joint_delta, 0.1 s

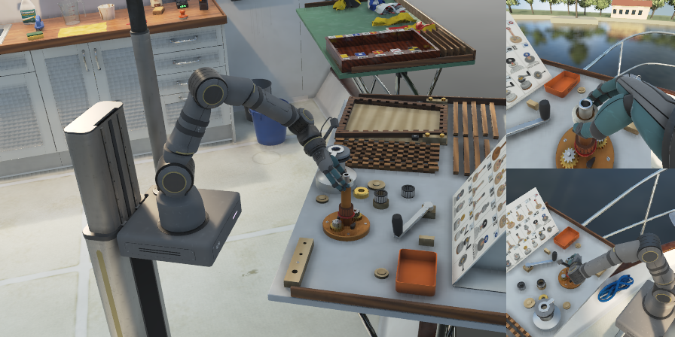R joints -19 19 19 110 110 -66 -3, 509 129 155, 67 5 -74, 8 -100 0, 34, tips 13 15 104, 18 62 105, 4 62 106. Torso joints 576. Base. Camera 727 -1302 1003, -28 83 -48, 96 28 -8

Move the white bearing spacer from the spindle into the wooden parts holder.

R502422520512550476437485t501511498i499493499m500495499 B500500500
